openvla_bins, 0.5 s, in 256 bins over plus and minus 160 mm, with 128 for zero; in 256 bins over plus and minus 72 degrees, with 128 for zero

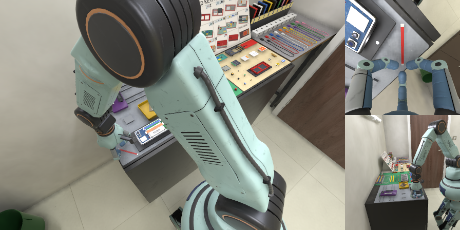R -216 133 673, 1 58 82, -71 58 -40, 18, tips 0 -17 133, 15 9 133, -15 9 133. Camera 643, 0 -57 -82

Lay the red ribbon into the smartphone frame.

126 135 137 128 128 128 33 128 128 128 128 128 128 128 128 128
